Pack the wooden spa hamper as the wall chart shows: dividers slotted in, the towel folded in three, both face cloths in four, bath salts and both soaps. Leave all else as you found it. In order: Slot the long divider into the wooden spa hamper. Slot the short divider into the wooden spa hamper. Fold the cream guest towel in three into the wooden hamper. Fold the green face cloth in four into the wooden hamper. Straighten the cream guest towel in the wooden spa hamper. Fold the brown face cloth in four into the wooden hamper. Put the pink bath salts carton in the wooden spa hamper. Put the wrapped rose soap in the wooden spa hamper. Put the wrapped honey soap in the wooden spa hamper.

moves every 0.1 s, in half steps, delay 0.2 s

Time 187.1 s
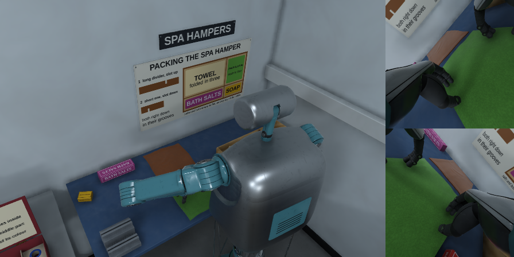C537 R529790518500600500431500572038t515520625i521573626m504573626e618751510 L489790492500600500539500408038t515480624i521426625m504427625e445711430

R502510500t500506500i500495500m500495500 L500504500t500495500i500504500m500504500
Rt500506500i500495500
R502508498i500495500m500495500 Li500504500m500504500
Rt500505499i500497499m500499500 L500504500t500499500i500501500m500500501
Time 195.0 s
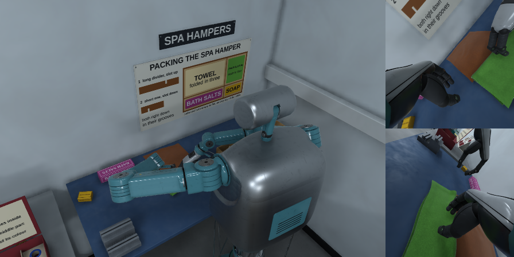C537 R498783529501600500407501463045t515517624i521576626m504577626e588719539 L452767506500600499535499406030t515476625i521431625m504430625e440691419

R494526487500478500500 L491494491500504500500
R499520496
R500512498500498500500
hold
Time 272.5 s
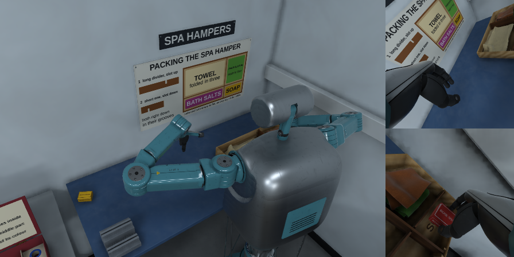C537 R657769583500600500582500557028t516517624i515575625m506545563e693694532 L491712503500600500506500400030t515476624i521431625m504431625e454678418

R500500500
hold
R500500500
R498512500
R498526500
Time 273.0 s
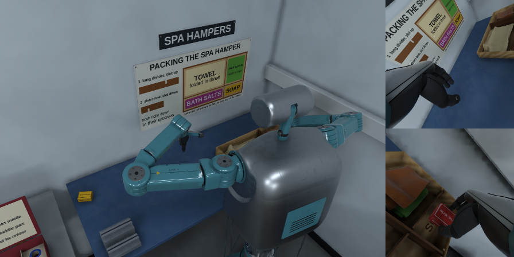C537 R657769583500600500582500557028t516517624i515575625m506545563e693694532 L491712503500600500506500400030t515476624i521431625m504431625e454678418

R500542500
R500554498
R498556498
R498548498
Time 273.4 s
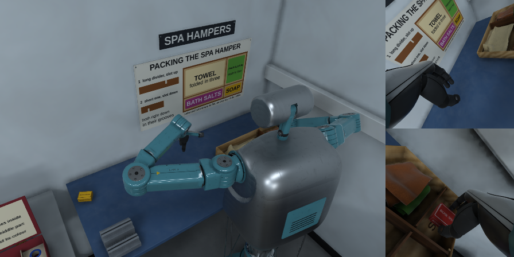C537 R657778583500600499582500557028t516517624i515575625m506545563e691697533 L491712503500600500506500400030t515476624i521431625m504431625e454678418

R498536500
R500528500
R500520500
R500514500t500508499i500492499
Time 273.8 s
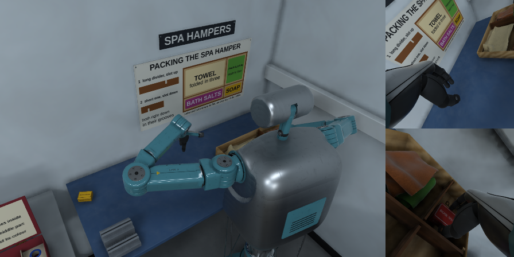C537 R657786583500600500582500557028t516517624i515575625m506545563e689701534 L491712503500600500506500400030t515476624i521431625m504431625e454678418

R500506500t500503500i500497500e495498505
Rt500499500i500501500
Rt500499500
Rt500498500i500502500
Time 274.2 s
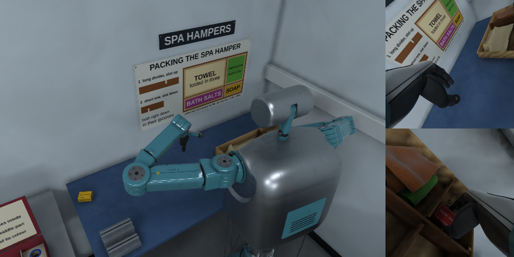C537 R657788583500600500582500557029t516516624i515576625m506545563e688702535 L491712503500600500506500400030t515476624i521431625m504431625e454678418

Rt500498500i500502500
Rt500497500i500503500
Rt500498500m500499503
Rm500500506
Rm500500506
Rm500500506
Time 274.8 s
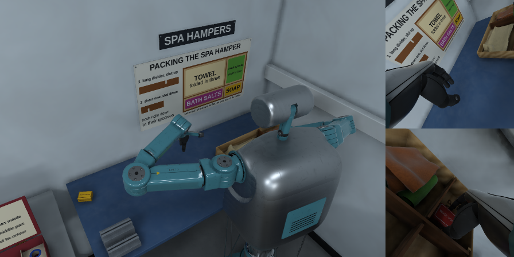C537 R657788583500600500582500557034t515513624i515580625m506544565e688702535 L491712503500600500506500400030t515476624i521431625m504431625e454678418

R500496500m500499505
R500490500m500499504
R500478500
R500464500
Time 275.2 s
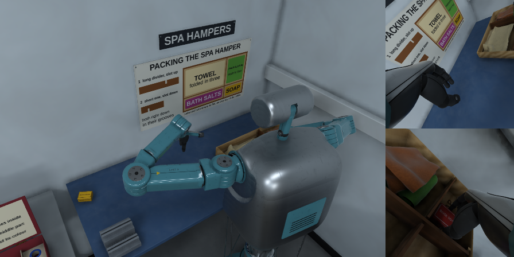C537 R657788583500600500582500557034t515513624i515580625m506544572e688701535 L491712503500600500506500400030t515476624i521431625m504431625e454678418

R500448500
R500436500
R500430500
R500432500
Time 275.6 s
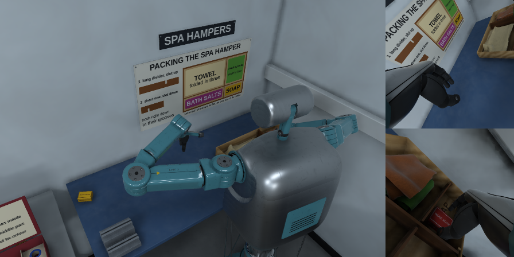C537 R657779583500600500582500557034t515513624i515580625m506543574e691697533 L491712503500600500506500400030t515476624i521431625m504431625e454678418

R500444500
R500460500
R500480500
hold
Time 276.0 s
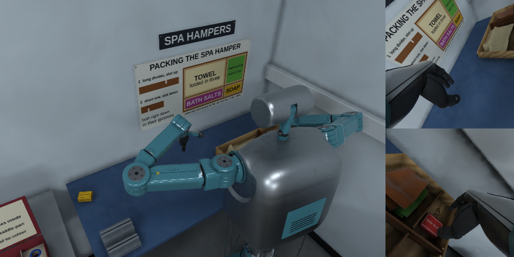C537 R657765583500600500582500557034t515513624i515580625m506543574e694693531 L491712503500600500506500400030t515476624i521431625m504431625e454678418

hold
hold
B501502502
B502508506
B505517512
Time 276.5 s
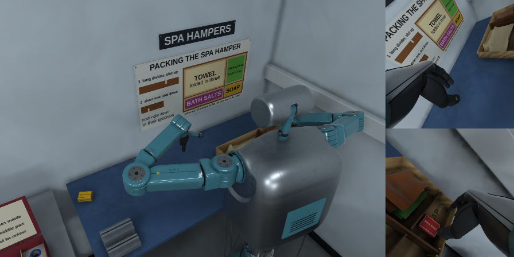C537 R657764583500600500582500557034t515513624i515580625m506543574e694692531 L491712503500600500506500400030t515476624i521431625m504431625e454678418

B507526519
B510533525
B512540530
B513547535
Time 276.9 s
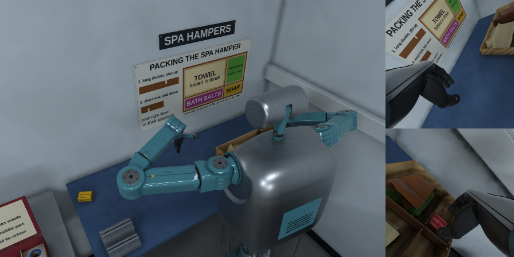C537 R642764584500600500580500560034t515513624i515580625m506543574e678692535 L480712498500600500510499401030t515476624i521431625m504431625e445678409

B514553540
B515558543
B516562545
B516564547
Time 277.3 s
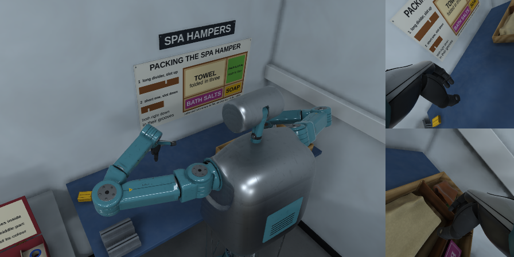C537 R603764586500600500572500569034t515513624i515580625m506543574e643692541 L452712481500600500522500402030t515476624i521431625m504431625e427678388

B517565549
B517565549
B516564548
B516562547
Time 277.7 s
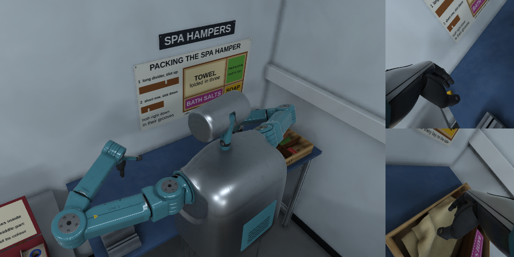C537 R553764580500600500561500579034t515513624i515580625m506543574e599692542 L420712455500600500536500407030t515476624i521431625m504431625e408678358

B516559545
B515555541
B513550537
B511543532
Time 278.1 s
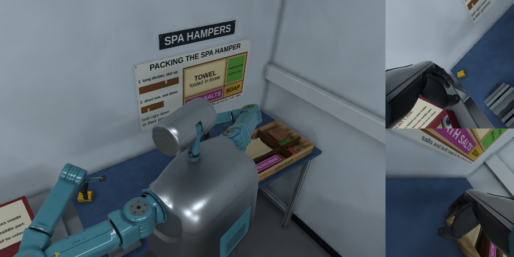C537 R507764569501600500549500587034t515513624i515580625m506543574e559692538 L392712425501600500549500413030t515476624i521431625m504431625e395678329

B510536527
B508528522
B506520516
B504512509
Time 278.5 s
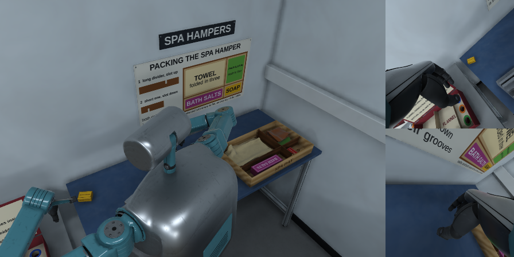C537 R477764557501600500541500591034t515513624i515580625m506543574e534692532 L377712403501600500557500418030t515476624i521431625m504431625e389678309

hold
hold
R493500495500498502500t500499500i500501500 B500500500
R476498484502496502500t500494500i500507500
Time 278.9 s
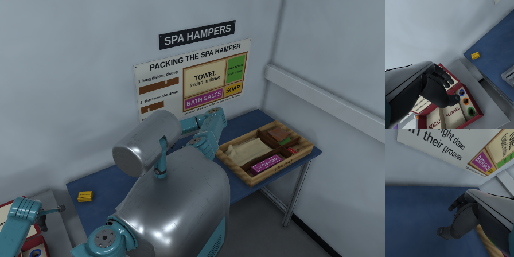C537 R470764554501600500539500592034t515513624i515580625m506543574e529692531 L373713397501600500559500419030t515476624i521431625m504431625e388678306

R452498471501494506500
R431498460503490508500t500495500
R416498450503488510500
R401496442502486512500
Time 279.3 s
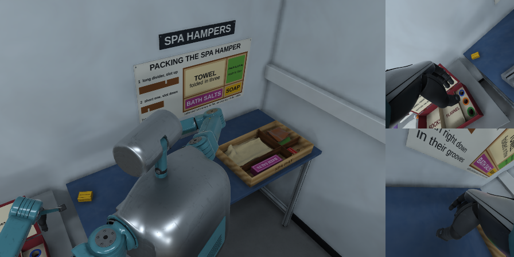C537 R463764550497600501536500593042t515508624i515586625m506543574e523695531 L373712397501600500559500419030t515476624i521431625m504431625e388678306

R396494437504484515500e421526499
R394494437504484515500e418524494
R396496439502484514500e417528488
R396500439502484514500e415526484
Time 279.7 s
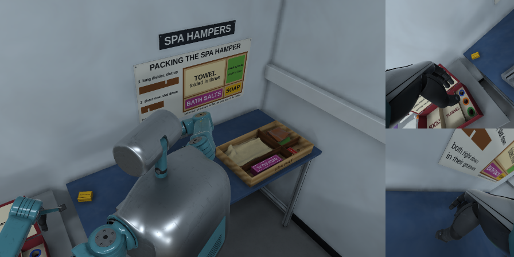C537 R441763537488599503525500597044t515507624i515587625m506543574e507701531 L373712397501600500559500419030t515476624i521431625m504431625e388678306

R396502437502486514500e414524478
R396502437502486512500e415522472
R396504439502486512500e418520466
R396508439500486514500e421520461
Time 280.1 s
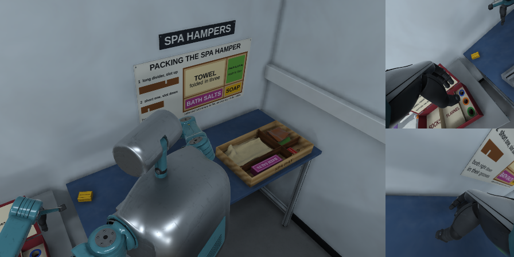C537 R418763524478598502514501599044t515507624i515587625m506543574e488707527 L373712397501600500559499419030t515476624i521431625m504431625e388678306

R396510439500484514500e425518457
R398512439500484514500e428514453
R398512439500486514500e429512448
R398512439500486514500e431512442
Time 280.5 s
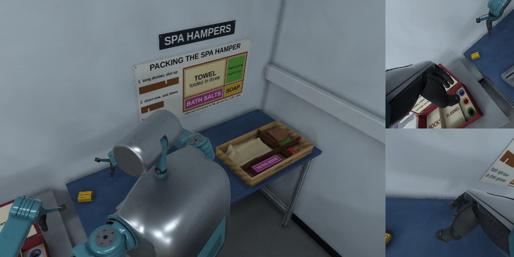C537 R395764512469595500504501600044t515507624i515587625m506543574e472710518 L373712397501600500559499419030t515476624i521431625m504431625e388678306

R403516442500488512500e438510439
R414520450500490512500
R431530460501492508500
R448542470499494506500
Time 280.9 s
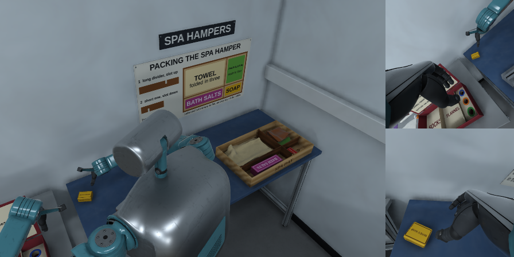C537 R374767499461592497494501600044t515506624i515587625m506543574e457712505 L373712397500600500559500419030t515476624i521431625m504431625e388678306

R464546481
R480542487
R489532492
R492520497
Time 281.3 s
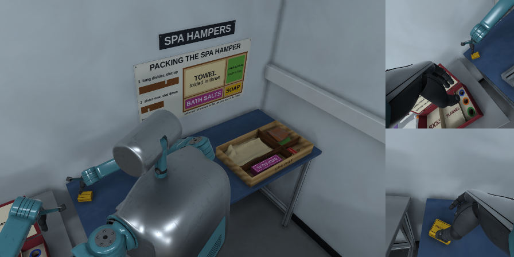C537 R363775493458591496491501600044t515506624i515587625m506543574e452716495 L373712397501600500559499419030t515476624i521431625m504431625e388678306

R496510499
hold
hold
hold
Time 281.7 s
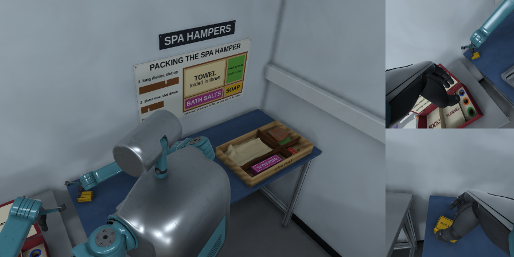C537 R362779492458591496491501600044t515506624i515587625m506543574e451717492 L373712397501600500559500419030t515476624i521431625m504431625e388678306

R506506501
R512512502500498500500
R516522502
R518532503
R514538500e507512497
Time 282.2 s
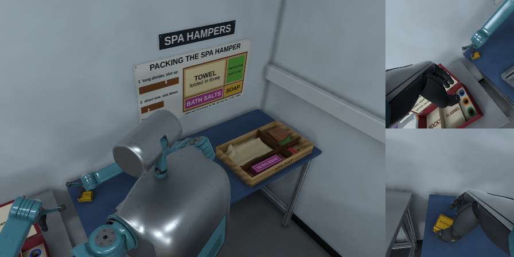C537 R363781492458591495490501600044t515506624i515587625m506543574e453719493 L373712397501600500559500419030t515476624i521431625m504431625e388678306

R508538501e501510490
R502530500e500508488
R502520500t500504500i500496500
R500508500t500509500i500491500
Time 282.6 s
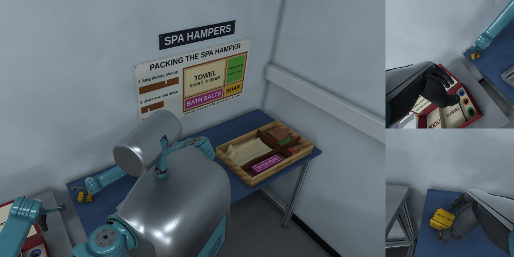C537 R366788492458591495490501599044t515506624i515587625m506543574e453721492 L373712397501600500559500419030t515476624i521431625m504431625e388678306

Rt500512500i500487500
Rt500511500i500488500
Rt500501500i500499500
Rt500501500i500497500
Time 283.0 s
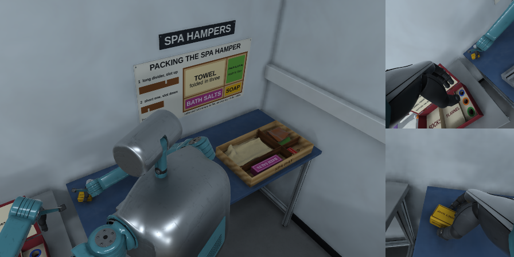C537 R366790493458591495490501599029t515516624i515577625m506543574e453722491 L373712397501600500559500419030t515476624i521431625m504431625e388678306

Rt500505499i501493499m500500497
Rt500508499i501490499
Rt501508499m500500497
R500490500t501511498i501489498m500500497
R500476500i501489498m500500497
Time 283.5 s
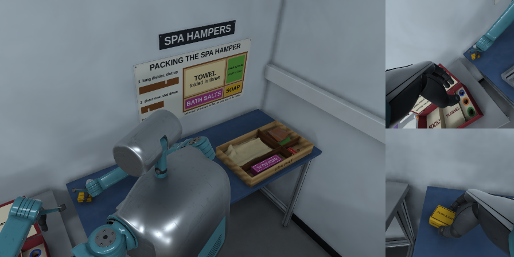C537 R366790493458591495490501599028t515516624i515575625m506543571e453722491 L373712397501600500559500419030t515476624i521431625m504431625e388678306

R500452500m500500497
R500434500t501511499m500500497
R502426502
R511426508m500500497e505466539
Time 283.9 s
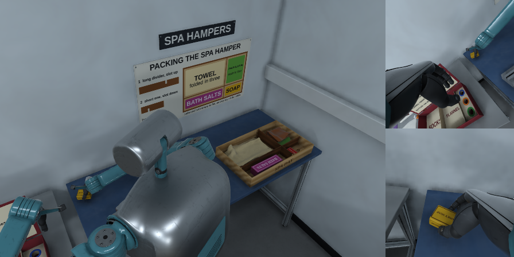C537 R366781492458590495490501599027t515517624i515575625m506543567e454719495 L373712397501600500559500419030t515476624i521431625m504431625e388678306

R531438521500504500500
R557452536500508500500
R582468552500512500500m500501499
R598478562500514498500e575492571
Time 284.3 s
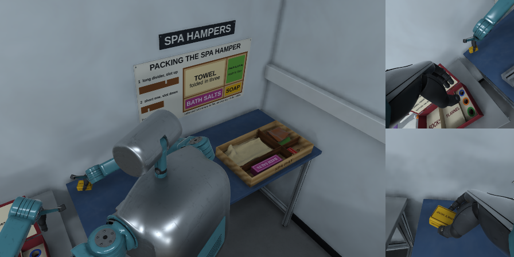C537 R372768497457590497493500600027t515517624i515575625m506543564e459713506 L373712397501600500559500419030t515476624i521431625m504431625e388678306

R606484567500514498500e583488570
R606484567500514500500e588486565
R608484568500514500500e593484556
R608482568498516498500e596480548
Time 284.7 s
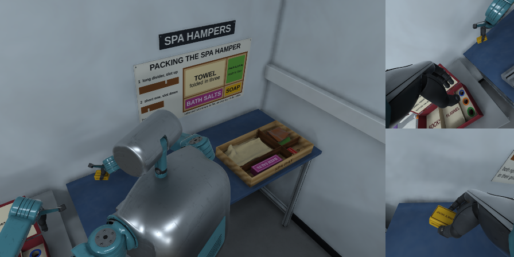C537 R394763510457590501503500600028t515517624i515575625m506544563e476711520 L373712397501600500559500419030t515476624i521431625m504431625e388678306

R608486568498516498500e597478540
R606490567500514498500e600476534
R606496567500514500500e603472527
R606502565500516500500e604470519
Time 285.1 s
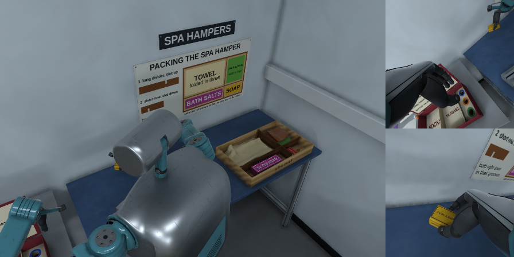C537 R417760524458591505513500599028t515517624i515575625m506544563e498707529 L373713397501600500559500419030t515476624i521431625m504431625e388678306

R608506566500516498500e602468508
R606508567500516498500e601462502
R606508567500514500500e598456496
R606508565500514500500
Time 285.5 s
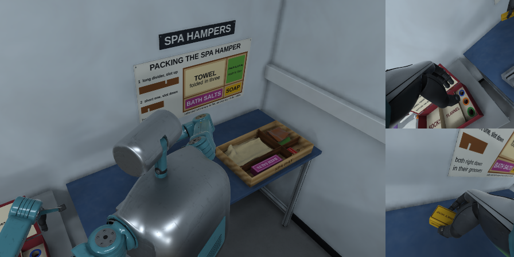C537 R440761538459591510525500597028t515517624i515575625m506544563e520700531 L373712397501600500559500419030t515476624i521431625m504431625e388678306

R602508563500514498500
R593510558500514498500
R576514549500512500500
R557516536500508500500
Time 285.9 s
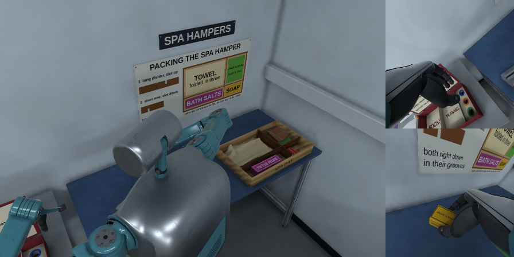C537 R461763552460591514534500594028t515517624i515575625m506544563e538690528 L373712397501600500559500419030t515476624i521431625m504431625e388678306

R537512523
R518508513500502500500
R509504505
hold
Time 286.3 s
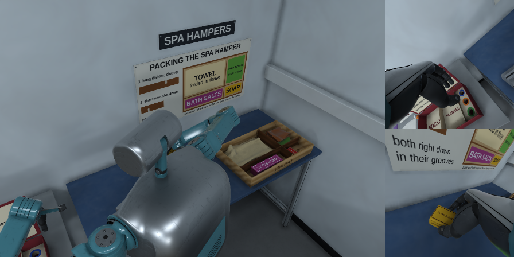C537 R470766557461591516538500593028t515517624i515575625m506544563e543687526 L373712397501600500559500419030t515476624i521431625m504431625e388678306

hold
hold
B499498499
B498493495
B496485489
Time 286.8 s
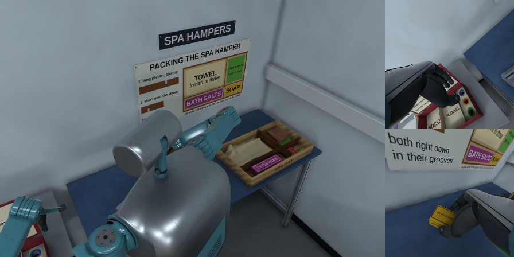C537 R471766557461591516538500592028t515517624i515575625m506544563e543687526 L373712398501600500559500419030t515476624i521431625m504431625e388678306

B493476484
B491468479
B488461474
B486455469
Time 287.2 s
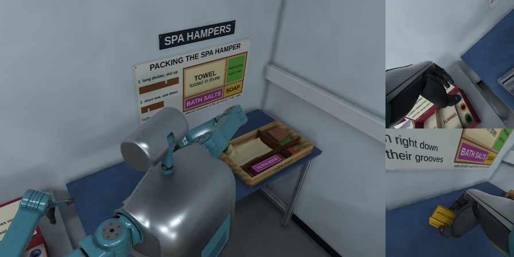C537 R486766565462591518542500591028t515517624i515575625m506544563e557687530 L381713409501600500555500416030t515476624i521431625m504431625e391678317

B484450465
B483445462
B481441459
B480438457
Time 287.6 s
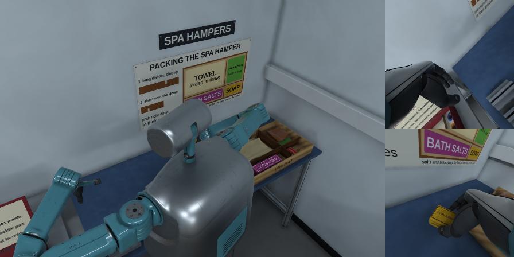C537 R521766578464591522552500586028t515517624i515575625m506544563e588687536 L400713435501600500546499411030t515476624i521431625m504431625e401678342

B480436456
B479435455
B479435455
B479436456
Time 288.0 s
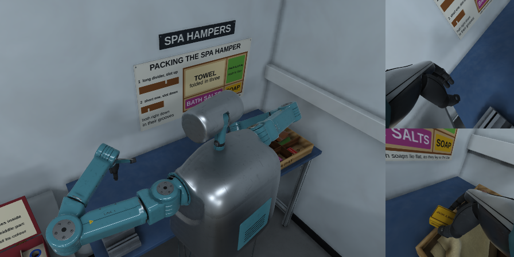C537 R569766590467591526563500578028t515517624i515575625m506544563e629687539 L429712465501600500533499406030t515476624i521431625m504431625e417678372

B480438457
B481441459
B483445462
B484449465
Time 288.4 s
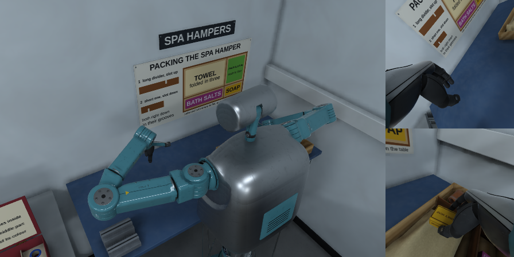C537 R617766595471591530573500569028t515517624i515575625m506544563e669687536 L462712489500600499520499402030t515476624i521431625m504431625e437678400

B486455469
B488461473
B491468478
B493475483
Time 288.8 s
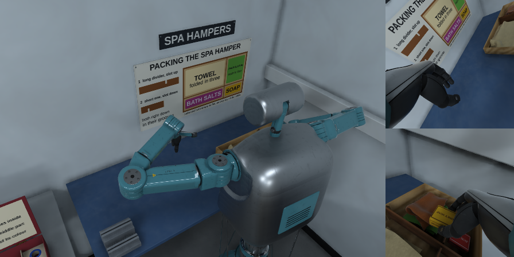C537 R652766594474591533579501561028t515517624i515575625m506544563e698687531 L488712505500600499510499401030t515476624i521431625m504431625e454678418

B495483488
B497492494
hold
hold
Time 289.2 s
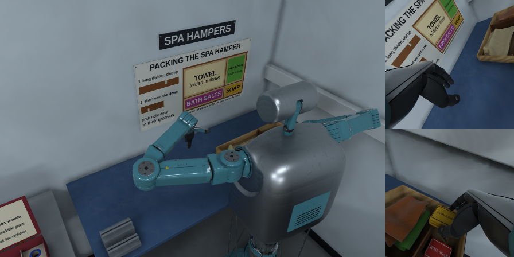C537 R665766593475591534581501558028t515517624i515575625m506544563e709687528 L498712510500600499507499400030t515476624i521431625m504431625e460678424

hold
hold
hold
hold
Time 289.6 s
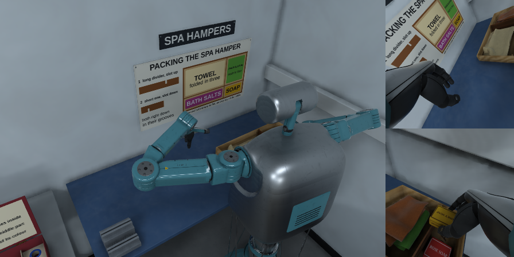C537 R665766593475591534581500558028t515517624i515575625m506544563e709687528 L497712510500600500507500400030t515476624i521431625m504431625e461678424

hold
R506504499
R516510498500502500500
R525516497
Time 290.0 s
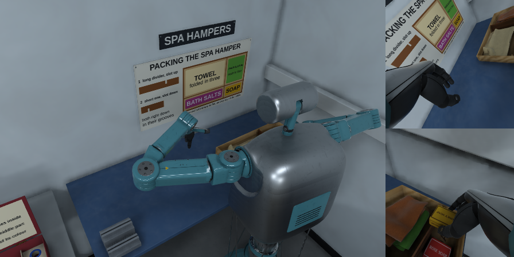C537 R665766593475591534581500558028t515517624i515575625m506544563e709687528 L497712510500600500507500400030t515476624i521431625m504431625e461678424

R529522498500502500500
R525532497
R516542498500502500500
R508550499
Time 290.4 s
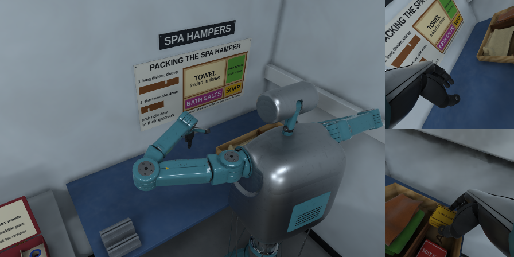C537 R671771592476591534582500557028t515517624i515575625m506544563e710687527 L497712510500600500507500400030t515476624i521431625m504431625e461678424

R502554498
R500548500
R500540500
R500530500
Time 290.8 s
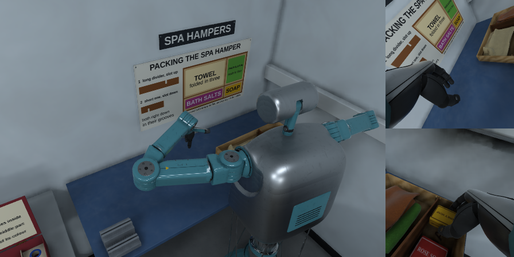C537 R672782592476591534583500556028t515517624i515575625m506544563e707692530 L497712510500600500507500400030t515476624i521431625m504431625e461678424

R500524498
R500516500
R498512500t501509499i501492499m500501499
Rt500503500i500497500m500500499
